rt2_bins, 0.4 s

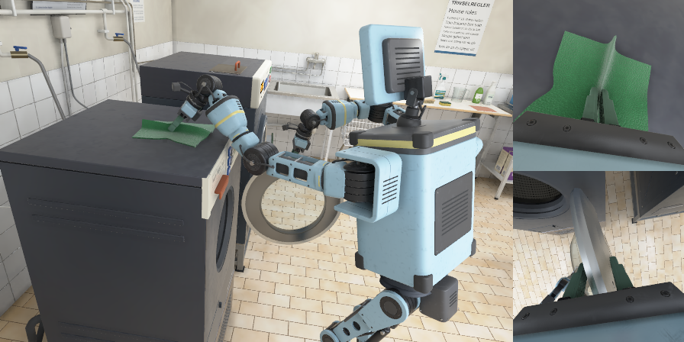R 544 6 1022, 16 22 -96, 75 -66 -2, 40. L 664 518 1218, 39 50 -77, 80 -60 2, 6. Camera -442 1031 1641, 69 -58 -44, -61 -79 8

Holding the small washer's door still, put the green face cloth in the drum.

0 128 128 128 128 128 128 255 128 128 128 127 129 128 255
